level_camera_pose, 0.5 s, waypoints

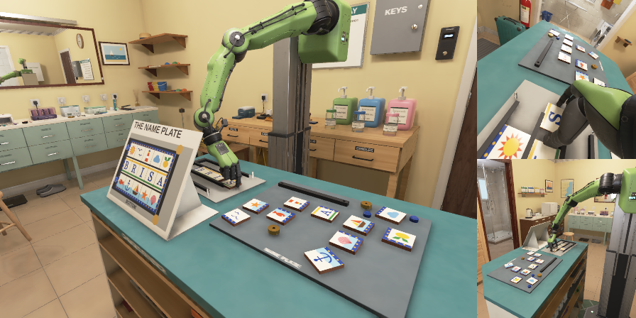R -40 338 801, 2 97 23, 61 17 -77, 42, tips 15 8 124, 15 86 125, 7 44 74, -10 40 66. Base. Camera 367, -1 32 95, 100 3 0
R490585450502597523561517423042t500500500i500500500m500500500r500500500 B500500500

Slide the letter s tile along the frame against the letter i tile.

R478584463503597523561517422042m500500499
